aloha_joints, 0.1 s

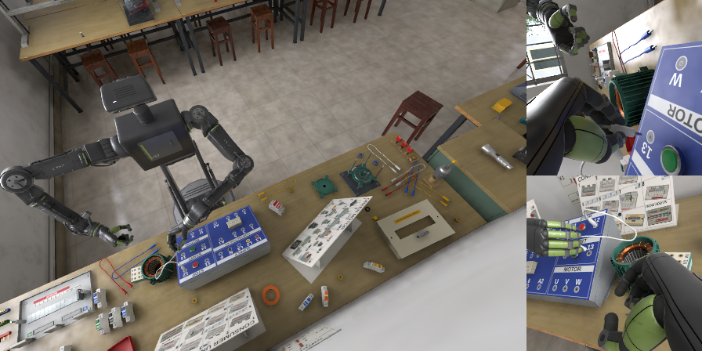R joints -31 116 -26 116 58 42 83, 354 -281 931, -1 87 -50, 100 3 4, 12, tips 17 28 106, 17 66 107, 7 44 74, -10 40 66, -21 39 60. L joints 64 22 -74 92 83 -39 -87, 515 -106 932, 66 -43 -61, 58 82 4, 0, tips 14 -40 123, 21 -60 126, 4 -52 125, -13 -49 122, -28 -52 109. Torso joints 414. Base. Camera 950 167 2018, -48 19 -86, 43 90 -4
[1.123, 0.376, -1.294, 1.600, 1.455, -0.677, -1.516, 0.00, 0.014, -0.040, 0.123, 0.021, -0.060, 0.126, 0.004, -0.052, 0.125, -0.013, -0.049, 0.122, -0.028, -0.052, 0.109, -0.546, 2.019, -0.453, 2.031, 1.016, 0.740, 1.447, 0.13, 0.017, 0.028, 0.106, 0.017, 0.066, 0.107, 0.007, 0.044, 0.074, -0.010, 0.040, 0.066, -0.021, 0.039, 0.060, 0.414, 0.000, 0.000, 0.000]

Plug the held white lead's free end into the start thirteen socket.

[1.149, 0.349, -1.284, 1.530, 1.538, -0.756, -1.513, 0.00, 0.018, -0.052, 0.119, 0.021, -0.049, 0.122, 0.004, -0.051, 0.124, -0.013, -0.049, 0.122, -0.028, -0.052, 0.109, -0.546, 2.019, -0.453, 2.031, 1.016, 0.740, 1.447, 0.13, 0.017, 0.028, 0.106, 0.017, 0.066, 0.107, 0.007, 0.044, 0.074, -0.010, 0.040, 0.066, -0.021, 0.039, 0.059, 0.414, 0.000, 0.000, 0.000]
